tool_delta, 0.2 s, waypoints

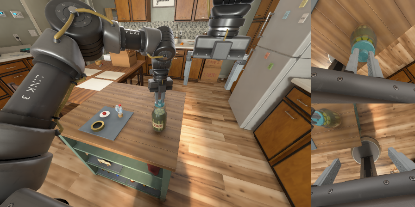R 154 140 290, 0 100 0, 97 0 -25, 110. L 21 322 450, 0 100 0, 97 0 24, 21. Base. Camera 530, 0 60 80, 100 0 0

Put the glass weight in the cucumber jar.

R500499500 L501500521500500500480 B500500500
